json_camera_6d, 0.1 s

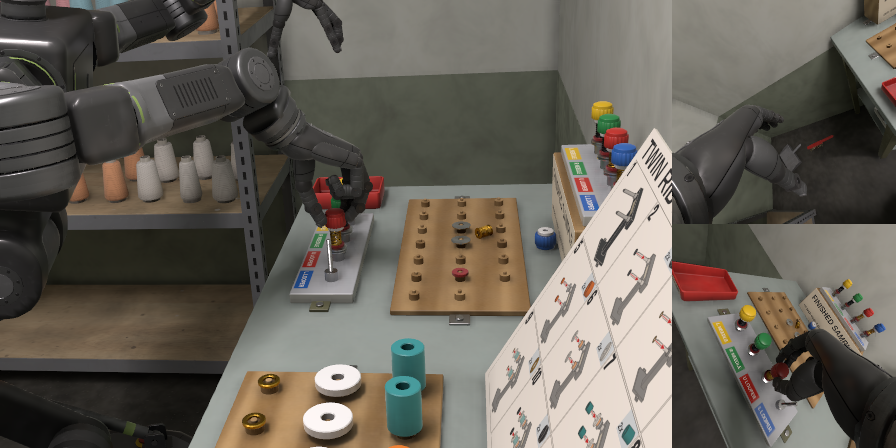R -4 -14 1137, 10 91 40, 90 -25 35, 21, tips 14 30 124, 24 66 126, 7 66 126, -10 40 66, -21 39 59. L -57 -315 1562, 7 92 39, -99 11 -8, 96, tips 15 12 123, 21 -106 124, 4 -106 125, -13 -107 122, -28 -104 102. Base. Camera 508, -7 -92 -39
{"right": {"position": [-0.004, -0.014, 1.137], "rotation": [-0.422, -0.323, 0.847, 0.901, -0.254, 0.352], "gripper": 0.021, "thumb": [0.014, 0.030, 0.124], "index": [0.024, 0.066, 0.126], "middle": [0.007, 0.066, 0.126], "ring": [-0.010, 0.040, 0.066], "little": [-0.021, 0.039, 0.059]}, "left": {"position": [-0.057, -0.315, 1.562], "rotation": [0.118, 0.377, -0.919, -0.991, 0.109, -0.083], "gripper": 0.096, "thumb": [0.015, 0.012, 0.123], "index": [0.021, -0.106, 0.124], "middle": [0.004, -0.106, 0.125], "ring": [-0.013, -0.107, 0.122], "little": [-0.028, -0.104, 0.102]}, "base": [0.000, 0.000, 0.000]}

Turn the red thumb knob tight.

{"right": {"position": [-0.004, -0.015, 1.138], "rotation": [0.008, -0.388, 0.922, 0.995, -0.092, -0.047], "gripper": 0.005, "thumb": [0.017, 0.048, 0.118], "index": [0.022, 0.056, 0.123], "middle": [0.006, 0.055, 0.122], "ring": [-0.010, 0.040, 0.063], "little": [-0.020, 0.039, 0.056]}, "left": {"position": [-0.056, -0.315, 1.563], "rotation": [0.118, 0.376, -0.919, -0.991, 0.109, -0.083], "gripper": 0.096, "thumb": [0.015, 0.012, 0.123], "index": [0.021, -0.106, 0.124], "middle": [0.004, -0.106, 0.125], "ring": [-0.013, -0.107, 0.122], "little": [-0.028, -0.104, 0.102]}, "base": [0.000, 0.000, 0.000]}
